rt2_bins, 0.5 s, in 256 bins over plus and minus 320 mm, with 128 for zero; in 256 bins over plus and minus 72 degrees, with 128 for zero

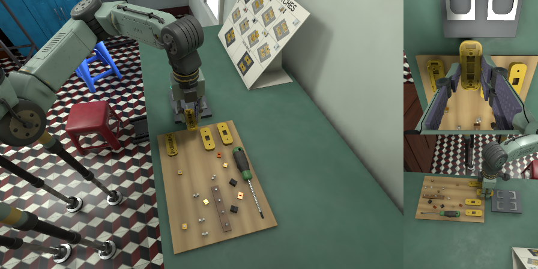R 652 60 79, 0 0 -100, 99 13 0, 31. Camera 650 -358 552, 5 58 -81, 99 -11 -2

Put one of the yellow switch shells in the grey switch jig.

0 138 164 126 128 128 128 201
